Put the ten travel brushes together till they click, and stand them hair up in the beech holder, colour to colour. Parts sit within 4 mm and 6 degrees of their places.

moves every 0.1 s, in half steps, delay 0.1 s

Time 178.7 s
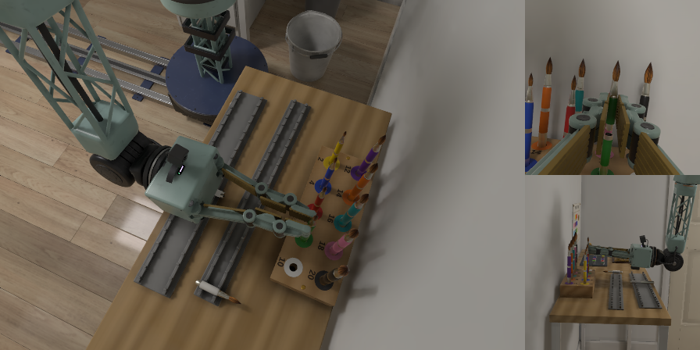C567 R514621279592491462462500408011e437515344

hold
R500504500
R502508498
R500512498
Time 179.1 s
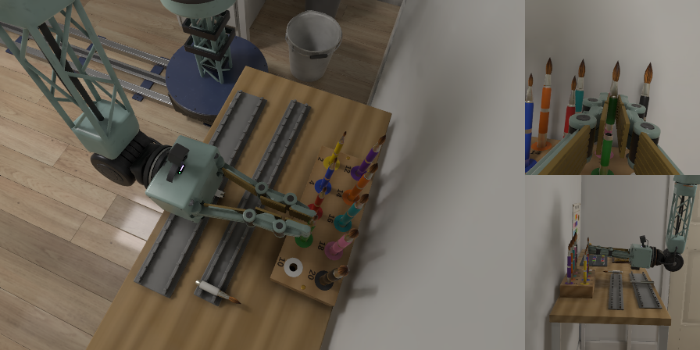C567 R514621280592491462462500408011e437515344

R500512500
R500512500
R500514500
R500516500
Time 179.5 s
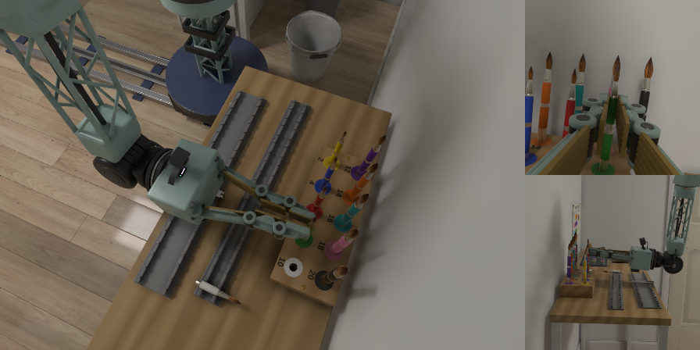C567 R515624279592491462462500408011e437517343

R500516500
R500512500
hold
hold
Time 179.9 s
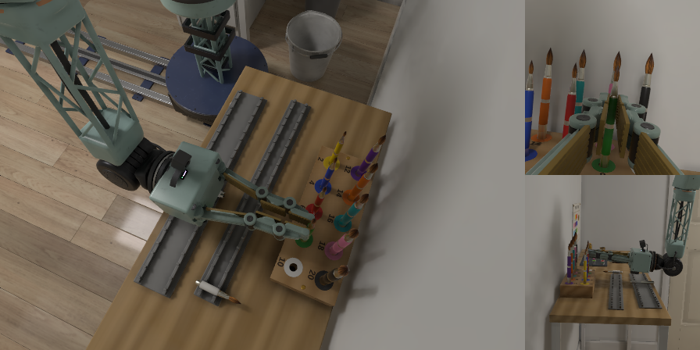C567 R514625279592490462462500408011e437520342

hold
R502502500
R502498500
R500494500
R498490500
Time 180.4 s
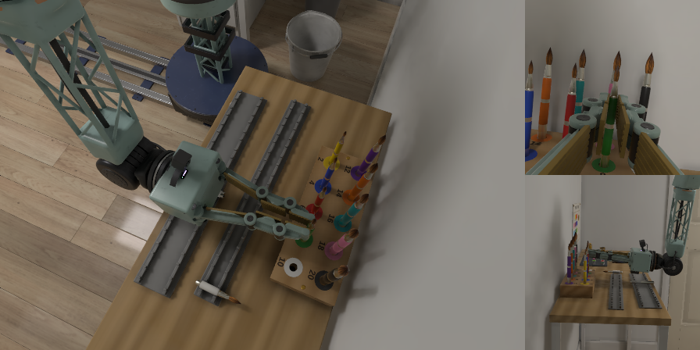C567 R515625279592491462462500408011e438519343

hold
hold
hold
hold
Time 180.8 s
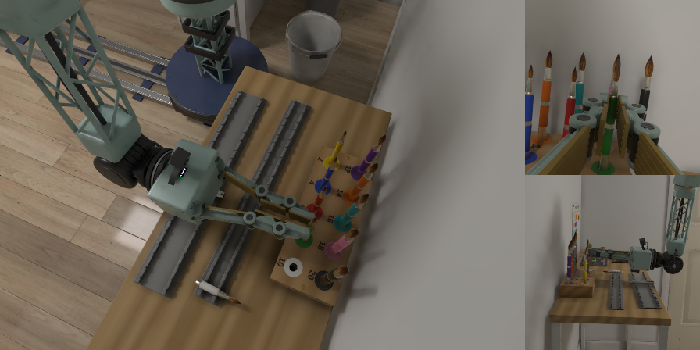C567 R514624279592492462462500408011e437517343

R500506500
R500510500500500500512
R500508500
hold
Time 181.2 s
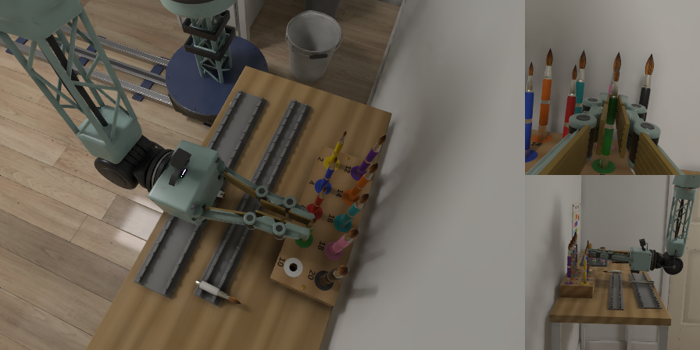C567 R514625279592492462462500408012e437518343

hold
R498500500500500502500
R488498505505500510500
R477494511509500520500
